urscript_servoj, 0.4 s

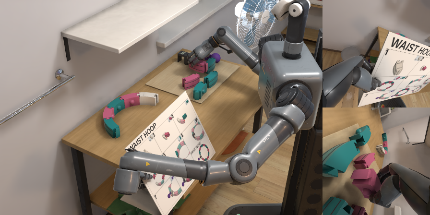R joints -19 26 53 115 67 -79 -88, 352 -626 94, 42 -45 -79, 73 69 0, 32, tips 16 22 123, 26 70 125, 6 71 125, -14 65 121. L joints 45 48 -15 60 97 -104 13, 581 301 148, -67 -55 -50, -74 44 51, 0, tips 17 -39 124, 24 -52 125, 6 -53 124, -13 -54 121. Torso joints 614. Camera 510 1409 1205, 1 -82 -57, -100 0 -2
servoj([-0.3272, 0.4539, 0.9247, 2.0006, 1.1759, -1.3855, -1.5418]) # right
rq_move(171) # right
set_thumb([0.016, 0.022, 0.123]) # right
set_index([0.026, 0.070, 0.125]) # right
set_middle([0.006, 0.071, 0.125]) # right
set_ring([-0.014, 0.065, 0.121]) # right
servoj([0.7881, 0.8327, -0.2593, 1.0516, 1.6911, -1.8113, 0.2295]) # left
rq_move(255) # left
set_thumb([0.017, -0.039, 0.124]) # left
set_index([0.024, -0.052, 0.125]) # left
set_middle([0.006, -0.053, 0.124]) # left
set_ring([-0.013, -0.054, 0.121]) # left
set_torso([0.614])

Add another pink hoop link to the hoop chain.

servoj([-0.2655, 0.5125, 0.8334, 2.1369, 1.1326, -1.5067, -1.2686]) # right
rq_move(210) # right
set_thumb([0.020, 0.055, 0.112]) # right
set_index([0.024, 0.049, 0.119]) # right
set_middle([0.006, 0.059, 0.121]) # right
set_ring([-0.014, 0.060, 0.119]) # right
servoj([0.7862, 0.8342, -0.2593, 1.0568, 1.6908, -1.8113, 0.2322]) # left
set_thumb([0.023, -0.071, 0.108]) # left
set_index([0.022, -0.030, 0.115]) # left
set_middle([0.006, -0.046, 0.121]) # left
set_ring([-0.013, -0.049, 0.119]) # left
